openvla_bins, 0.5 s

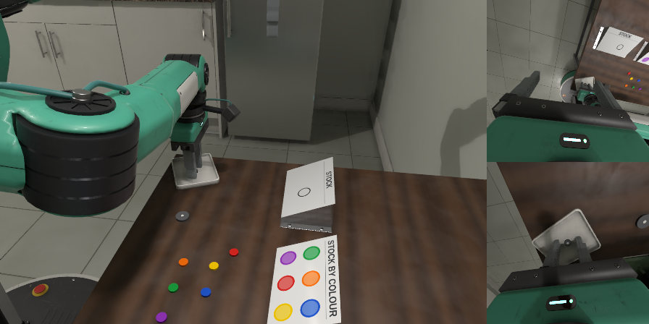R -105 12 799, 1 84 55, -17 54 -82, 32. L 60 -281 750, 1 84 55, -9 55 -83, 110. Camera 462, -1 -84 -55

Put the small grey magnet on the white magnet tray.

129 120 121 128 128 128 75 128 128 128 128 128 128 255
